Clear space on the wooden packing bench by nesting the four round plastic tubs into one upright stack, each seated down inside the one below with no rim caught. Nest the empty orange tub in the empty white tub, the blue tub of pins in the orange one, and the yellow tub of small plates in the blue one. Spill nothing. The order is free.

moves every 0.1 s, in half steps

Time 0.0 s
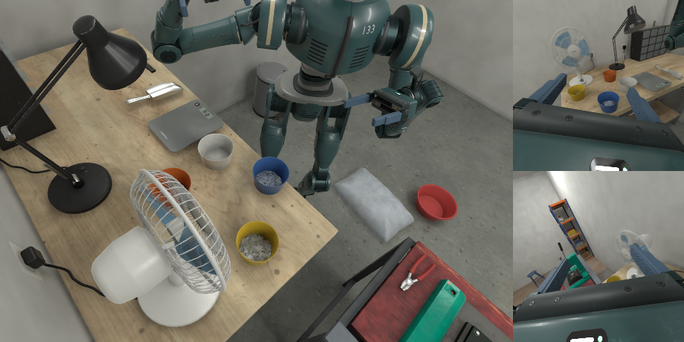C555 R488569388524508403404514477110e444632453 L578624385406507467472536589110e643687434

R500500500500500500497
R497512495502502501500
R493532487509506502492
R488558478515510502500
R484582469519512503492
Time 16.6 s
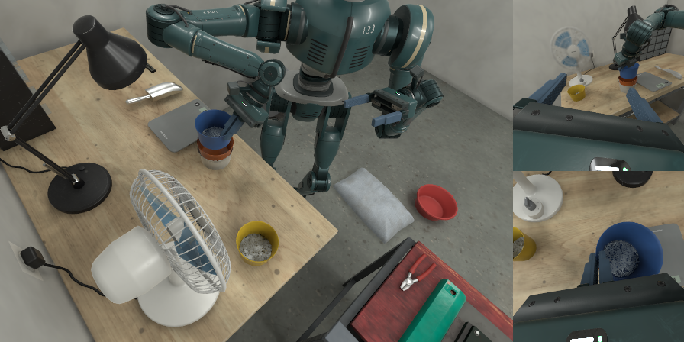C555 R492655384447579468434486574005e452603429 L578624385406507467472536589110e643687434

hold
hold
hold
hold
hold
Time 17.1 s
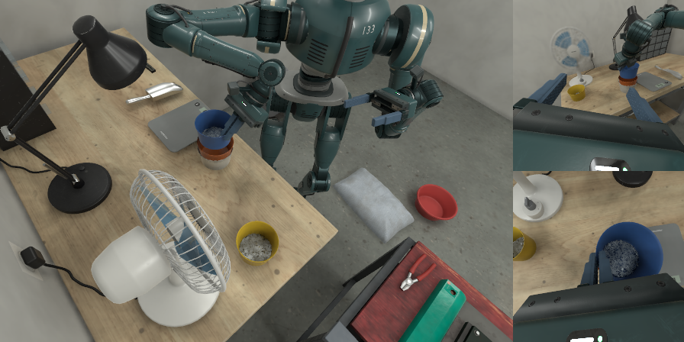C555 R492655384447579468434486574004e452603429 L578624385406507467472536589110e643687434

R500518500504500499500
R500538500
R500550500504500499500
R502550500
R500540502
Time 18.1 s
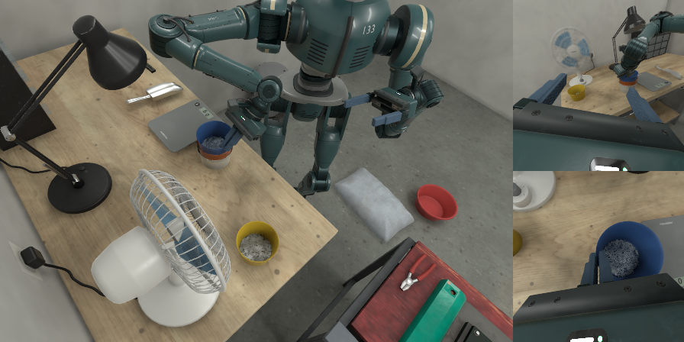C555 R492668384447579470434484573005e452609427 L578624385406507467472536589110e643687434

hold
hold
hold
hold
hold
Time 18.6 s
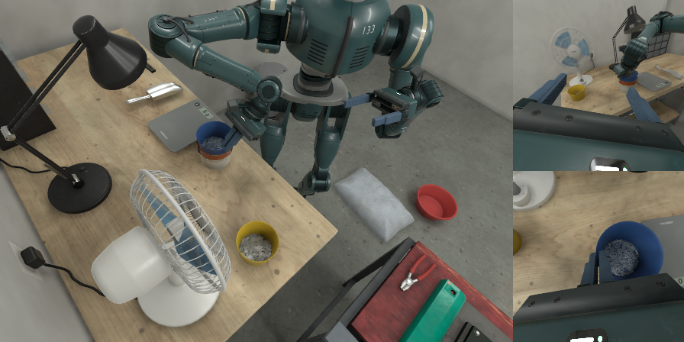C555 R492668384448580470434484573005e452609427 L578624385406507467472536589110e643687434

hold
hold
hold
hold
hold
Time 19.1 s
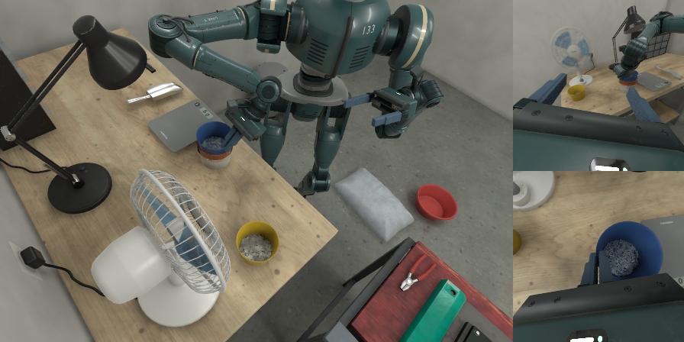C555 R492668384448580470434484573005e452609427 L578624385406507467472536589110e643687434

hold
hold
hold
hold
hold
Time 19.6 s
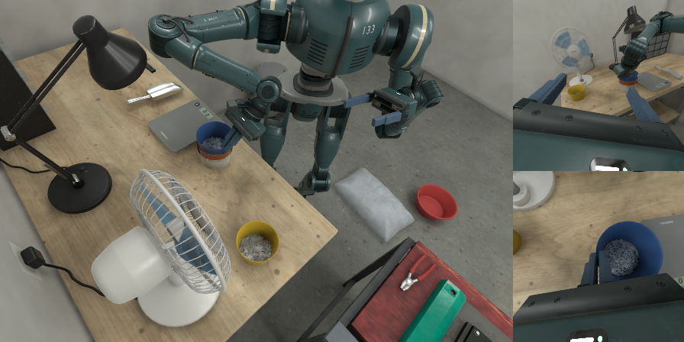C555 R492668384448580470434484573005e452609427 L578624385406507467472536589110e643687434

hold
hold
hold
hold
hold
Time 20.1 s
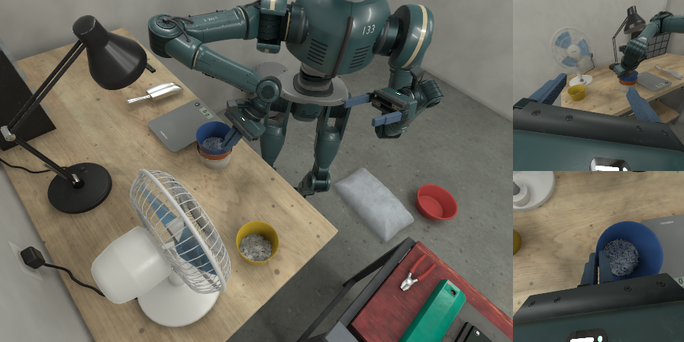C555 R492668384448580470434485573005e452609427 L578624385406507467472536589110e643687434

hold
hold
hold
hold
hold
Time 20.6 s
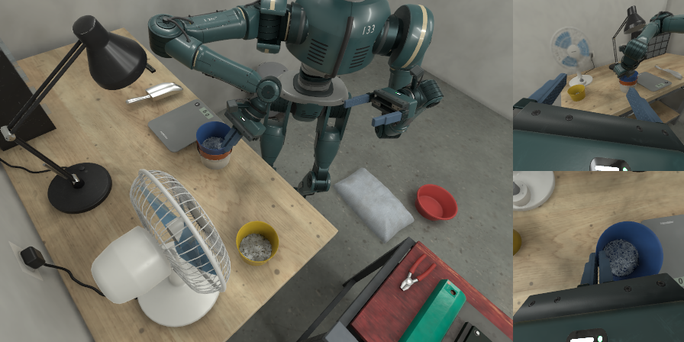C555 R492668384448580470434484573005e452609427 L578624385406507467472536589110e643687434

hold
hold
hold
hold
hold
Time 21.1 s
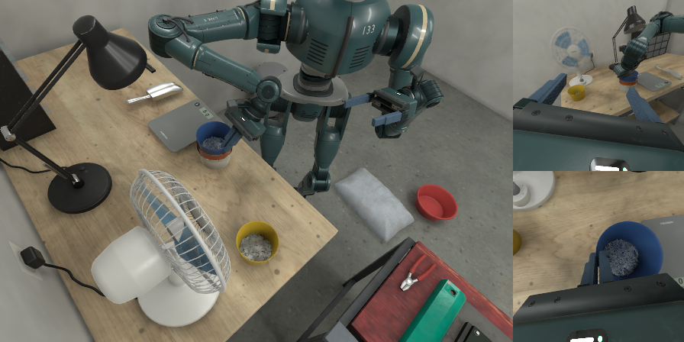C555 R492668384448580470434484573005e452609427 L578624385406507467472536589110e643687434

hold
hold
hold
hold
hold
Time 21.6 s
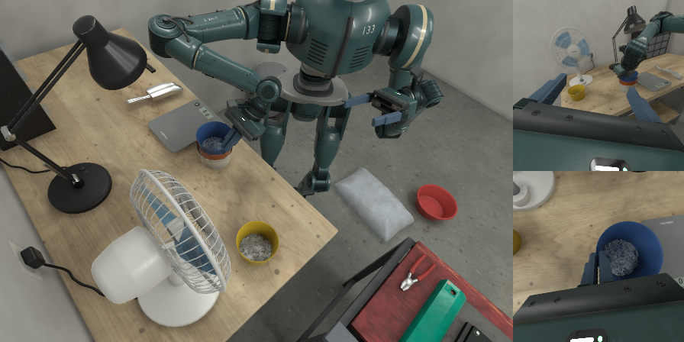C555 R492668384448580470434484573005e452609427 L578624385406507467472536589110e643687434

hold
hold
hold
hold
hold
